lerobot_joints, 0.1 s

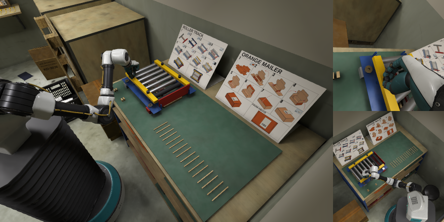R joints 35 22 103 23 -95 3, 569 -337 115, 0 -1 -100, 100 5 0, 9, tips 15 33 124, 24 56 125, 6 58 125, -10 43 56, -22 41 51. Torso joints 272. Base. Camera -274 -800 757, 66 20 -73, 23 -97 -6
{"j1.pos": 35.4, "j2.pos": 22.1, "j3.pos": 103.0, "j4.pos": 23.2, "j5.pos": -94.6, "j6.pos": 2.5, "grip.pos": 9, "thumb_x.pos": 14.8, "thumb_y.pos": 33.1, "thumb_z.pos": 124.4, "index_x.pos": 24.1, "index_y.pos": 55.9, "index_z.pos": 125.4, "middle_x.pos": 5.7, "middle_y.pos": 58.0, "middle_z.pos": 124.7, "ring_x.pos": -10.5, "ring_y.pos": 42.6, "ring_z.pos": 55.9, "little_x.pos": -22.0, "little_y.pos": 41.4, "little_z.pos": 51.2, "t1.pos": 271.5, "forward.pos": 0.0, "left.pos": 0.0, "turn_left.pos": 0.0}

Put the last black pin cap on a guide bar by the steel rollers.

{"j1.pos": 35.4, "j2.pos": 22.1, "j3.pos": 103.0, "j4.pos": 23.2, "j5.pos": -94.6, "j6.pos": 2.5, "grip.pos": 0, "thumb_x.pos": 15.3, "thumb_y.pos": 38.1, "thumb_z.pos": 123.4, "index_x.pos": 23.6, "index_y.pos": 52.9, "index_z.pos": 124.9, "middle_x.pos": 5.7, "middle_y.pos": 55.5, "middle_z.pos": 124.2, "ring_x.pos": -10.7, "ring_y.pos": 42.8, "ring_z.pos": 55.6, "little_x.pos": -21.3, "little_y.pos": 40.6, "little_z.pos": 51.9, "t1.pos": 271.5, "forward.pos": 0.0, "left.pos": 0.0, "turn_left.pos": 0.0}
